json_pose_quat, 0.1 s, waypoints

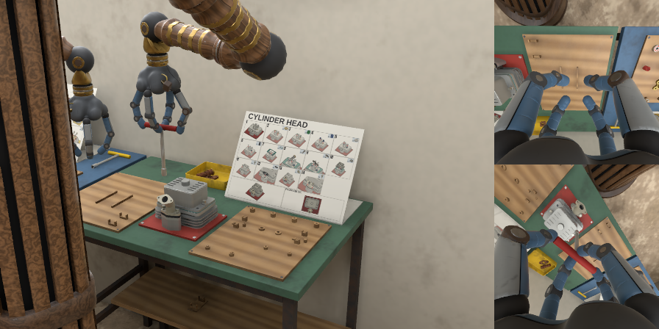R 427 288 300, 0 0 -100, -41 91 0, 103, tips 0 -61 178, 15 -1 178, 0 61 178, -13 0 178. L 309 525 189, 0 0 -100, -91 42 0, 46, tips 0 33 179, 33 0 179, 0 -33 179, -33 0 179. Base. Camera -441 -1088 807, 61 70 -36, 75 -66 0
{"right": {"position": [0.427, 0.288, 0.300], "rotation": [0.002, -0.211, 0.977, 0.001], "gripper": 0.103, "thumb": [0.000, -0.061, 0.178], "index": [0.015, -0.001, 0.178], "middle": [0.000, 0.061, 0.178], "ring": [-0.013, 0.000, 0.178]}, "left": {"position": [0.309, 0.525, 0.189], "rotation": [0.002, 0.540, -0.842, 0.000], "gripper": 0.046, "thumb": [0.000, 0.033, 0.179], "index": [0.033, 0.000, 0.179], "middle": [0.000, -0.033, 0.179], "ring": [-0.033, 0.000, 0.179]}, "base": [0.000, 0.000, 0.000]}

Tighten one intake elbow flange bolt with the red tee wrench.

{"right": {"position": [0.406, 0.265, 0.298], "rotation": [0.000, -0.522, 0.853, 0.001], "gripper": 0.088, "thumb": [-0.001, -0.031, 0.169], "index": [-0.020, 0.000, 0.152], "middle": [0.000, 0.020, 0.163], "ring": [0.023, 0.000, 0.151]}, "left": {"rotation": [0.000, 0.537, -0.844, 0.001]}, "base": [-0.001, 0.000, 0.000]}
